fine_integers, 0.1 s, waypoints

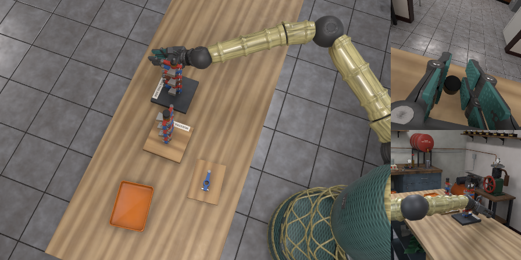R 1092 -312 67, 87 -1 -50, -1 -100 1, 25. Camera 689 436 1364, 9 -36 -93, -94 -35 4
109159,-31234,6670,27104,-70,15653,2485

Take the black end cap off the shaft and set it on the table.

109492,-30975,3130,27104,-198,15591,11
